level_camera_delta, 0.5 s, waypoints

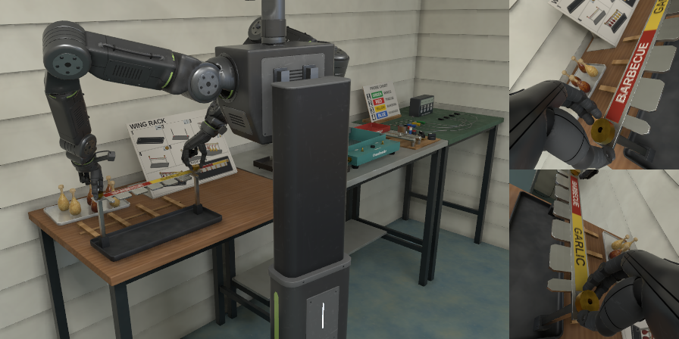R -206 495 1525, 0 100 -1, -98 0 -17, 19, tips 12 22 104, 21 54 105, 5 54 105, -8 34 49, -18 34 44. L -461 494 1290, 0 100 0, 17 0 -98, 36, tips 13 -15 104, 20 -63 105, 5 -64 106, -9 -34 55, -18 -33 50. Base. Camera 1534, -1 32 95, 100 2 0

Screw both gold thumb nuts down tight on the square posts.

R501499500501548500486t504513496i497491497m500494498r500501498l500501499 L503501503500453500500t500500500i500500500m500501500r500500499l501500499 B500500500
